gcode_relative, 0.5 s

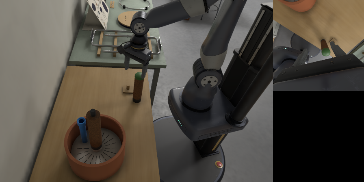R 348 -115 268, 2 1 -100, 61 -80 0, 80. Base. Camera 591 545 839, -26 -66 -70, -95 29 8

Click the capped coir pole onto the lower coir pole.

G91 G1 X-53.1 Y-51.5 Z-31.1 A-0.4 B0.3 C0.0 S79.9
